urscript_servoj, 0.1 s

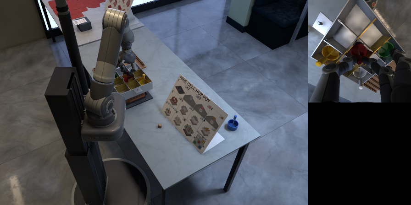R joints -62 28 20 113 -22 47 -85, 143 490 1008, -5 2 -100, -94 33 5, 10, tips 0 -18 176, 30 94 176, 0 15 178, -30 95 176. Torso joints 843. Base. Camera 334 -921 2199, -1 69 -73, 100 1 0
servoj([-1.0777, 0.4862, 0.3542, 1.9727, -0.3885, 0.8193, -1.4921])
rq_move(237)
set_thumb([0.000, -0.018, 0.176])
set_index([0.030, 0.094, 0.176])
set_middle([0.000, 0.015, 0.178])
set_ring([-0.030, 0.095, 0.176])
set_torso([0.843])
set_base([0.000, 0.000, 0.0000])

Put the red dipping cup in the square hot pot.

servoj([-1.0773, 0.4854, 0.3545, 1.9728, -0.3882, 0.8196, -1.4924])
rq_move(255)
set_thumb([0.000, -0.016, 0.175])
set_middle([0.000, 0.011, 0.177])
set_base([0.000, 0.000, -0.0002])
